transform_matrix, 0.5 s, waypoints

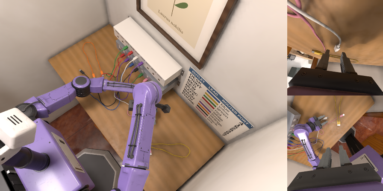R 449 -77 403, -13 11 -99, -64 -77 0, 27. L 547 -65 42, -30 -61 -73, 90 -44 0, 37. Base. Camera 290 -302 1220, 26 31 -91, 78 -63 1
right matrix: 0.761 -0.636 -0.131 0.449 -0.626 -0.772 0.110 -0.077 -0.171 -0.002 -0.985 0.403; gripper: 0.027
left matrix: 0.319 0.898 -0.303 0.547 0.655 -0.440 -0.614 -0.065 -0.684 -0.003 -0.729 0.042; gripper: 0.037
base: 0.000 0.000 0.000

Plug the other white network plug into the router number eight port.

left matrix: 0.305 0.903 -0.303 0.547 0.644 -0.430 -0.633 -0.065 -0.702 -0.002 -0.713 0.018
